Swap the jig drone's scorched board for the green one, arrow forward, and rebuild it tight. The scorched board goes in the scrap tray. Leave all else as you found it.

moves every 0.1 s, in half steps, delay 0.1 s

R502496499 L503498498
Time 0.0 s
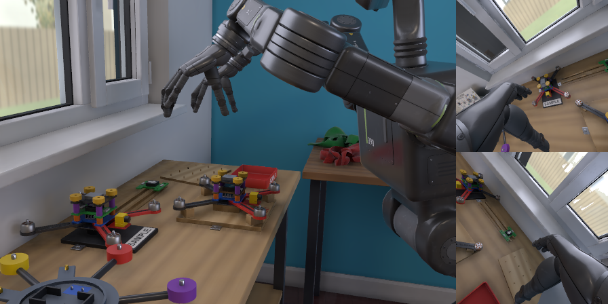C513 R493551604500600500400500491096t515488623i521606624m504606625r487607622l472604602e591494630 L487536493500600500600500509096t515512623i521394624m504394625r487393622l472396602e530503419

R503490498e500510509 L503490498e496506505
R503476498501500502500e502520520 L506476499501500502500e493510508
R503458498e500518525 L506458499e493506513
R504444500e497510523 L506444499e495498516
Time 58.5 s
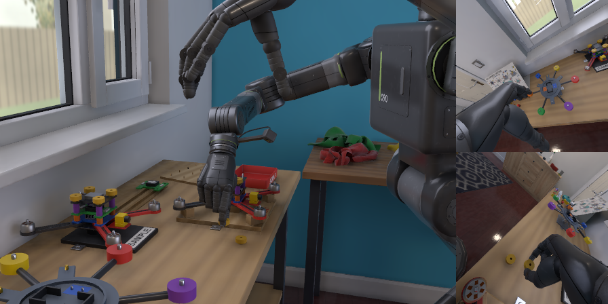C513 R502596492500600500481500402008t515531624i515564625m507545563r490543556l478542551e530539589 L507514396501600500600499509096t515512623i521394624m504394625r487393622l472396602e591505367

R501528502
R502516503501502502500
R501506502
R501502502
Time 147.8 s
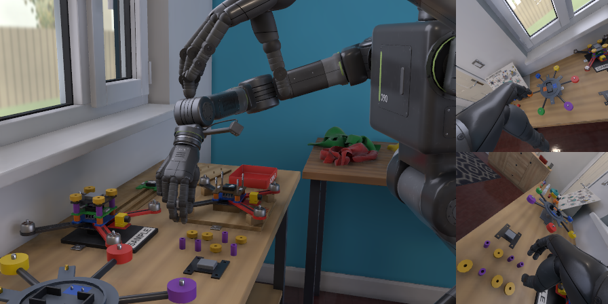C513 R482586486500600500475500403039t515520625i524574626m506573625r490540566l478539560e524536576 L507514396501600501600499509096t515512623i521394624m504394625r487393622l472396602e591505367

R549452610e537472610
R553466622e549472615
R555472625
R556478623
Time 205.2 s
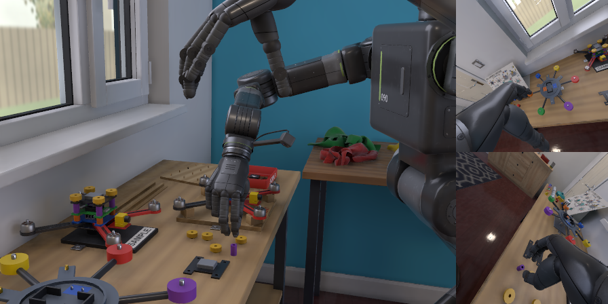C513 R508594475500600500473500404026t515526624i524567625m507567625r490541566l478539559e523534575 L507514397501600500600499509096t515512623i521394624m504394625r487393622l472396602e591505367

R501512502
hold
hold
R501498502
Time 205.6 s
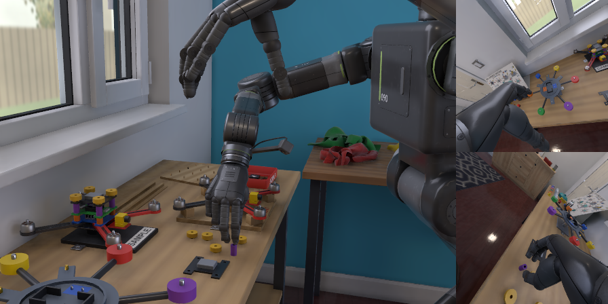C513 R507596475500600500475500403026t515526624i524567625m507567625r490541566l478539559e524535575 L507514396501600500600499509096t515512623i521394624m504394625r487393622l472396602e591505367

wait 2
R504504502t500502500i499500500m500499500
R504512502t500507499i499498500m499497499r500500499l501500499
R505522504t500502500i499500500m500499500r500500501l501500500
R502526503t500505499i500497500m500497500r500500499l500500499
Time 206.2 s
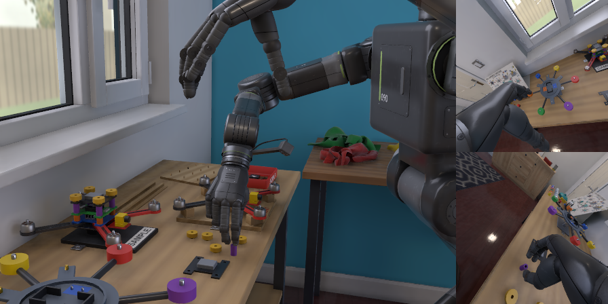C513 R508597475500600500475500403020t515530624i523566625m506565625r490541565l479539559e524536575 L507514396501600500600499509096t515512623i521394624m504394625r487393622l472396602e591505367

R502524503t499498500i500499500m500500501r500500501l500500501
R501518502
R501510502500500500500t500497501m500501500
hold
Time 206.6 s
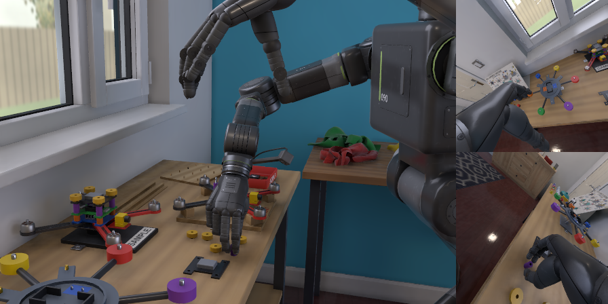C513 R508602475500600500475500403021t515529624i523565625m506565626r490540566l479539560e525539575 L507514397501600500600499509096t515512623i521394624m504394625r487393622l472396602e591505367

hold
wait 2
Rt500504500i500498500m500497500
Rt500506500i500496500m500495500
Rt500506500i500496500m500495500
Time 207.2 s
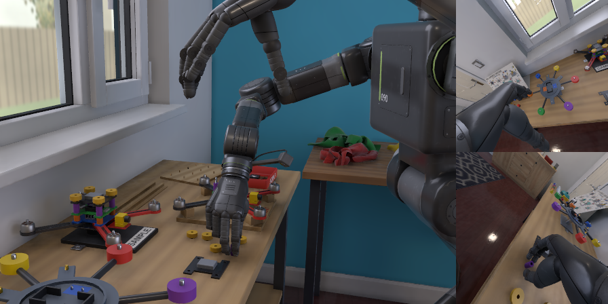C513 R508603475500600500475500403016t515532625i523563625m506563625r490541566l479539560e525539575 L507514397501600500600499509096t515512623i521394624m504394625r487393622l472396602e591505367

Rt500505500i500496500m500495500
Rt500505500i500496500m500495500
Rt500505500i500496500m500495500
Rt500502500i500495500m500497500
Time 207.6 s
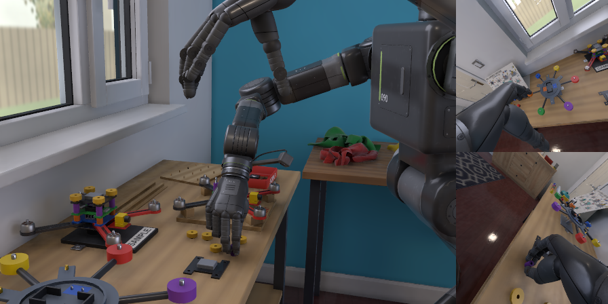C513 R508603475500600500475500403006t515537625i523558625m506557626r490541566l479539560e525539575 L507514397501600500600499509096t515512623i521394624m504394625r487393622l472396602e591505367

Rt500503499i500499500
Rt500508497i500498499m500497498r500500499l500500499
Rt501513495i499497498m499495497r500500497l501500497
R501494502t501515495i499494498m499493497
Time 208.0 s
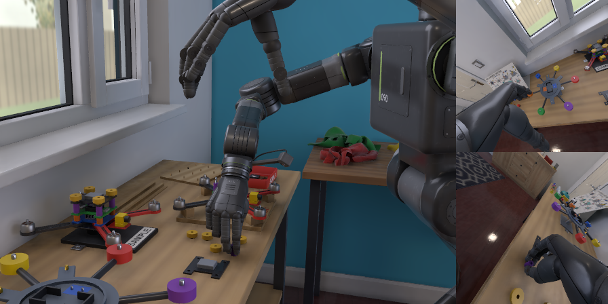C513 R508603475500600500475500403004t516538625i524558626m506557626r490541566l479539559e525539575 L507514397501600500600499509096t515512623i521394624m504394625r487393622l472396602e591505367

R503478501t501513496i499494498r500500497l501501497
R502456503500502500500t500512496i499493498m500493497r500500497l501500497
R500426509500508500500t500507497i499495498m500495497r500500497l500500498e489460513
R498408524500518500500r500500497l500500498e490450527
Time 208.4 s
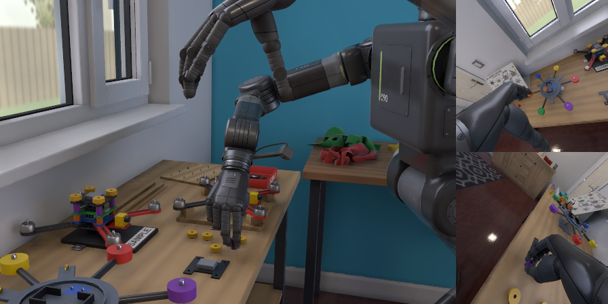C513 R508595476500600500473500404003t516539624i524558625m506556625r490540561l479539555e524535576 L507514396501600500600499509096t515512623i521394624m504394625r487393622l472396602e591505367

R494408554500528500500t500508497m500496498r500500497l500500498
R492426587500534500500t500510497l500501498
R490446616500536500500t500512496i499495498m500495498r500501498l500501498
R488462633499538498500t501513496r500501498
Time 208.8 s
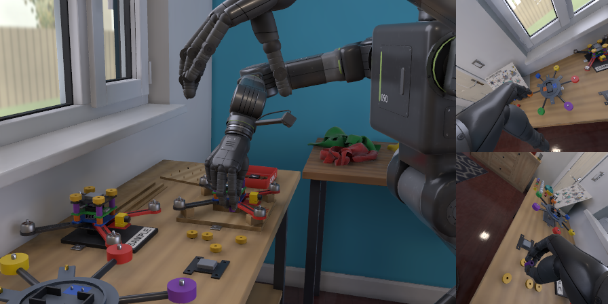C513 R506580491500600500453500412003t516538624i524557625m506556625r490541558l479540552e527527591 L507514397501600501600499509096t515512623i521394624m504394625r487393622l472396602e591505367

R486470641501540497500i498494498m500494497l500501499e559474612
R487476639502540499500r499501499e566472605
R486480637500538500500t500512496l500501499e576476597
R486486634500536500500e581476590
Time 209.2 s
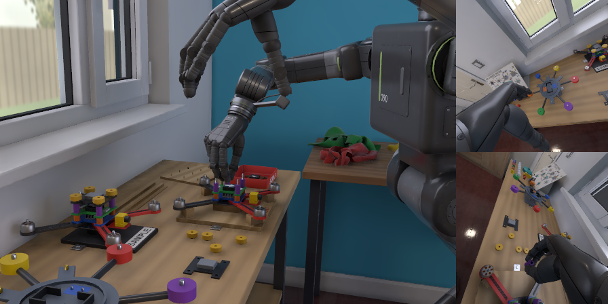C513 R503575515500600500433500426003t516539624i523558625m506556625r490542557l478541551e536524608 L507514397501600500600499509096t515512623i521394624m504394625r487393622l472396602e591505367

R489494623502534499500r500501499
R489498607502530499500
R491500586502524499500
R494502566500518500500
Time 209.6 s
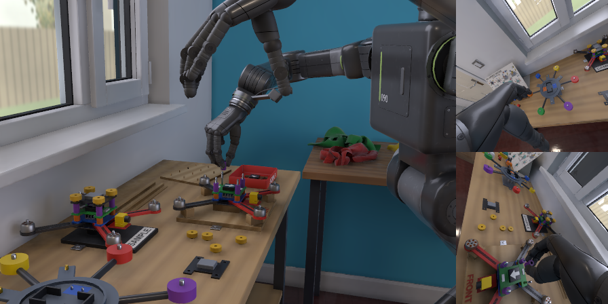C513 R501574538500600500418500443003t516539624i523558625m506556625r490542556l478541551e551520623 L507514397501600500600499509096t515512623i521394624m504394625r487393622l472396602e591505367

R496506541500512500500
R498510522500508500500
R499508510
R500506504
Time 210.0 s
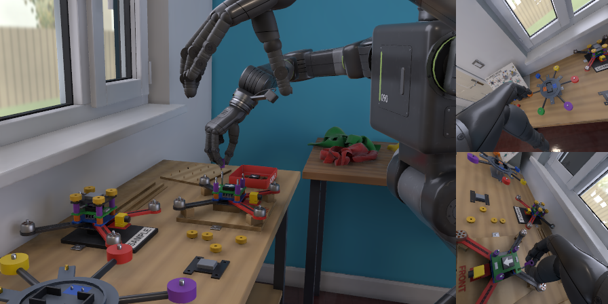C513 R500576546500600500414500450003t516539624i523558625m506556625r490542556l478541551e558519628 L507514397501600500600499509096t515512623i521394624m504394625r487393622l472396602e591505367

hold
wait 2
R500500500
R500502500
R500506500
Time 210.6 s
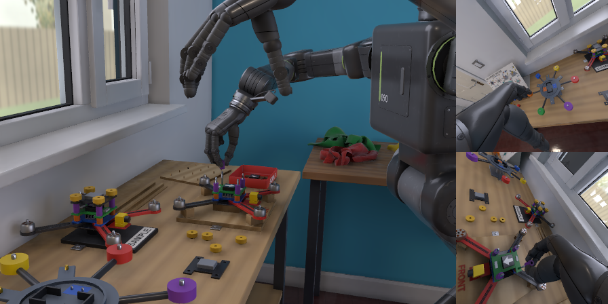C513 R500576546500600500414500450003t516539624i523558625m506556625r490542556l478541551e558519628 L507514397501600500600499509096t515512623i521394624m504394625r487393622l472396602e591505367

R502508499
R503512501
R501512502
hold
